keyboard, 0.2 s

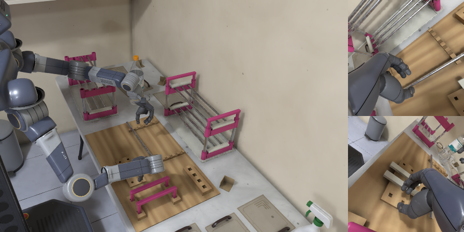R -102 1076 950, -5 99 9, -51 -11 85, 27, tips 15 26 124, 23 68 125, 6 68 125, -10 40 66, -22 40 59. L -99 956 1196, -24 96 -14, -83 -28 -48, 28, tips 15 -25 124, 24 -68 125, 7 -68 126, -10 -40 66, -21 -40 59. Base. Camera 1868, 4 61 79, 100 -6 0

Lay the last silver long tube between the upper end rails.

L> d1 f46 s1
